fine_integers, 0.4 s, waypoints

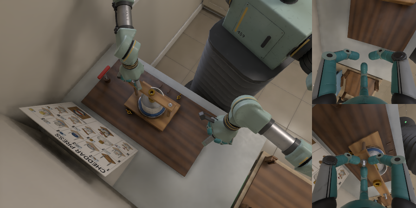R 515 -211 180, 0 0 -100, -75 67 0, 21, tips 0 -19 132, 16 9 132, -17 10 132. L 440 178 200, 28 -3 -96, -51 -85 -13, 25, tips 0 21 132, 17 -10 133, -18 -10 133. Base. Camera 705 174 1031, -22 -27 -94, -78 63 0
51548,-21138,17958,12817,-28675,-43,2147,0,-1867,13219,1589,943,13205,-1651,952,13227,44003,17769,20016,-29410,8459,-4400,2489,0,2051,13238,1746,-1049,13267,-1778,-1013,13287,0,0,0

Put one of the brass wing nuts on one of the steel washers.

51406,-21337,19523,12924,-29242,366,4613,0,-3367,13419,3089,1743,13605,-3051,1752,13627,43555,16373,19255,-29749,7672,-4416,2455,0,2009,13248,1666,-975,13255,-1740,-1055,13279,-5,0,0
